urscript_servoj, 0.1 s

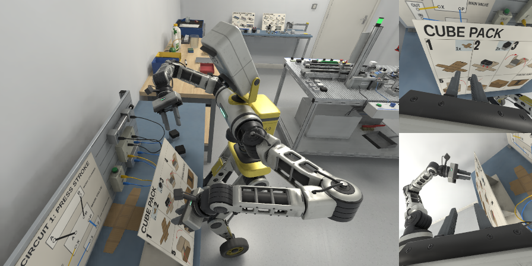R joints 104 32 -81 111 -53 47 13, 342 83 368, -12 84 -54, 84 -20 -50, 40. L joints 63 112 -63 128 -73 48 -14, 363 376 217, 54 -29 -79, -48 -88 0, 24. Torso joints 398. Base. Camera 374 718 834, -17 -76 -62, -98 20 2
servoj([1.8139, 0.5668, -1.4058, 1.9315, -0.9212, 0.8158, 0.2266]) # right
rq_move(163) # right
servoj([1.0925, 1.9498, -1.0937, 2.2261, -1.2686, 0.8432, -0.2495]) # left
rq_move(198) # left
set_torso([0.398])
set_base([0.000, 0.000, 0.0000])

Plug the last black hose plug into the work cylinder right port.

halt
